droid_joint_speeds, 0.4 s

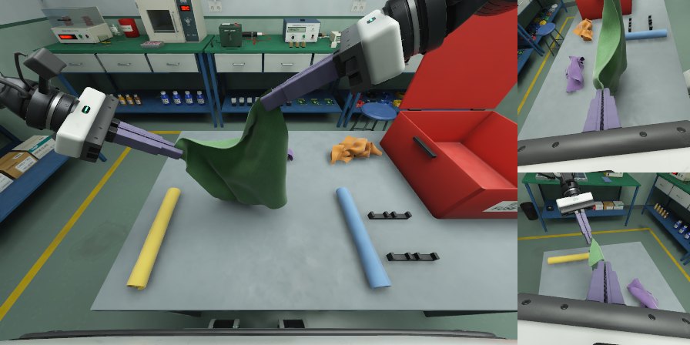R joints 133 52 -111 116 -45 39 -18, 437 -21 1163, 25 78 -58, 95 -32 -2, 2. L joints 141 72 -138 115 -43 49 -56, 445 188 1041, 25 -70 -67, -97 -24 -10, 2. Torso joints 332. Base. Head 0 48. Camera 149 0 1300, 67 0 -74, 0 -100 0

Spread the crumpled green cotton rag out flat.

[-0.25, 0.14, 0.18, 0.03, 0.22, 0.17, -0.50, 1.00, -0.05, -0.07, 0.61, -0.19, -0.13, 0.87, 0.26, 1.00, -0.001, 0.000, 0.000, 0.000, 0.00, 0.00]
